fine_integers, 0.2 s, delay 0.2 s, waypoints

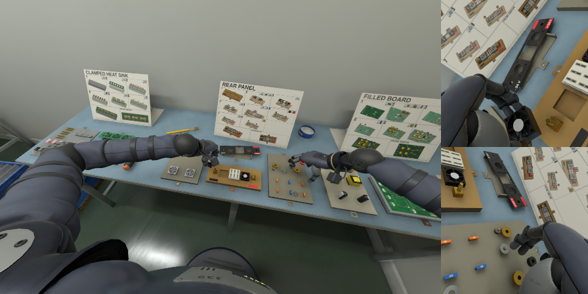R 508 -253 893, 0 0 -100, 70 72 0, 68, tips 15 6 125, 23 88 126, 6 88 125, -10 40 66, -22 39 60. L 499 137 889, 2 5 -100, -92 39 0, 35, tips 16 -20 124, 24 -70 126, 6 -71 125, -11 -43 56, -22 -42 51. Base. Camera 127 15 1427, 64 13 -76, 19 -98 0
50817,-25324,89292,11806,29071,23,6757,1484,568,12468,2325,8832,12577,626,8819,12548,-981,4021,6628,-2152,3899,5963,49868,13681,88879,-17044,25877,484,3529,1569,-2035,12418,2412,-7044,12553,603,-7084,12523,-1055,-4255,5591,-2192,-4153,5114,0,0,0

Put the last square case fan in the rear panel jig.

50812,-25305,89293,11812,29073,21,6770,1499,529,12466,2327,8809,12578,627,8745,12548,-988,4002,6611,-2108,3900,5974,48783,8658,87461,-20813,22854,751,2101,1735,-3421,12126,2269,-6290,12376,601,-6550,12342,-984,-4213,5623,-2148,-4150,5117,-15,0,0
